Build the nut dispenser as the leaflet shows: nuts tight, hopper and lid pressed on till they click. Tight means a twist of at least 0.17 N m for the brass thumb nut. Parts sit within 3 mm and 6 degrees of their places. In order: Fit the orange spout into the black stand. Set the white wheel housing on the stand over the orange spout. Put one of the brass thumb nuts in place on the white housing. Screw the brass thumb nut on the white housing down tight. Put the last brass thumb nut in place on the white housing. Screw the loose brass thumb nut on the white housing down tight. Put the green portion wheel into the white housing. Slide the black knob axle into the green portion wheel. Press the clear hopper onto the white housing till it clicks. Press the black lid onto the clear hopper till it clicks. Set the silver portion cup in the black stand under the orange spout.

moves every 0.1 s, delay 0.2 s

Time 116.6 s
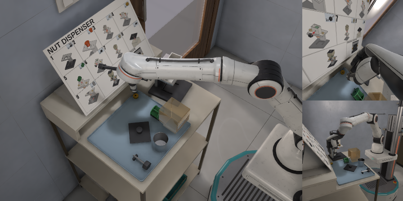C553 R486758460495600505530497595019t521538677i523595678m507562606r486557594l470556584e589692411

R499514501499517501500i501500500m499500500
R500515501499515500500
R501517502500512500500i501501500m499500500
R501518501500508500500i501501500m499500500
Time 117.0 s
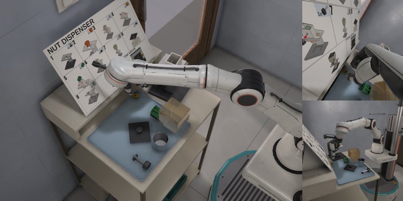C553 R484764460494600506555498584019t521538677i524595678m506562606r486557594l470556584e578704412

R501514501m499500500
R501508500i501500500m499500500
R501503500
Rm499500500
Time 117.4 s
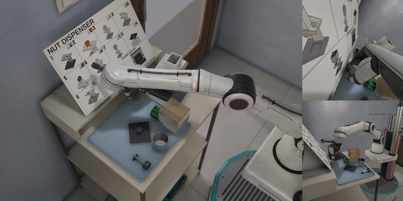C553 R484771460495600507563498578019t521538677i526595678m505562606r486557594l470556584e573711413

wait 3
Rm499500500
R502498500
Ri501500500
Rm499500500
hold
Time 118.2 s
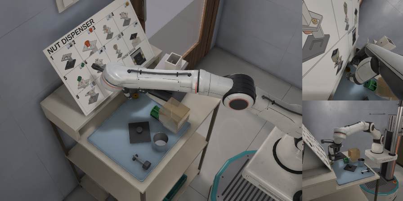C553 R484772460495600507563498578019t521538677i527595678m504562606r486557594l470556584e573711413

Rm499500500
Rt501497500i500503500
Rt500491500i499509500m499500500
Rt500486500i498514500
Rt500487500i502513500m499500500
Ri502507500
